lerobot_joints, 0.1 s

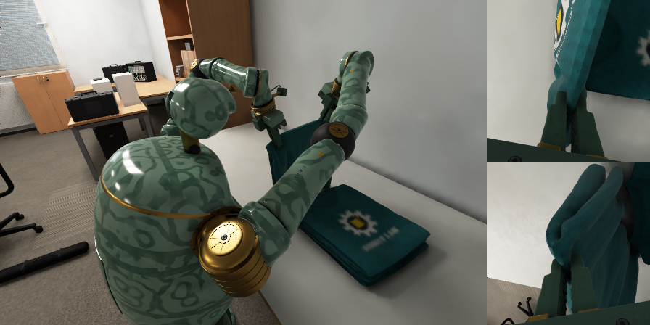R joints 122 -9 -63 29 -123 123 2, 615 70 331, -4 47 -88, 0 -88 -47, 7. L joints 155 27 -99 118 147 -101 118, 424 76 304, 34 3 -94, 0 -100 -4, 7. Torso joints 196. Base. Camera 18 -509 623, 38 79 -48, 88 -47 -9
{"right_j1.pos": 122.1, "right_j2.pos": -9.0, "right_j3.pos": -62.5, "right_j4.pos": 28.7, "right_j5.pos": -122.9, "right_j6.pos": 123.0, "right_j7.pos": 2.4, "right_grip.pos": 6, "left_j1.pos": 154.8, "left_j2.pos": 26.8, "left_j3.pos": -99.1, "left_j4.pos": 118.0, "left_j5.pos": 146.9, "left_j6.pos": -101.4, "left_j7.pos": 118.2, "left_grip.pos": 6, "t1.pos": 195.6, "forward.pos": 0.0, "left.pos": 0.0, "turn_left.pos": 0.0}

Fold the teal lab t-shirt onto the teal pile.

{"right_j1.pos": 121.9, "right_j2.pos": -8.7, "right_j3.pos": -62.4, "right_j4.pos": 29.2, "right_j5.pos": -122.9, "right_j6.pos": 122.9, "right_j7.pos": 2.6, "right_grip.pos": 5, "left_j1.pos": 154.9, "left_j2.pos": 26.6, "left_j3.pos": -99.2, "left_j4.pos": 117.9, "left_j5.pos": 147.0, "left_j6.pos": -101.4, "left_j7.pos": 118.3, "left_grip.pos": 5, "t1.pos": 195.6, "forward.pos": 0.0, "left.pos": 0.0, "turn_left.pos": 0.0}
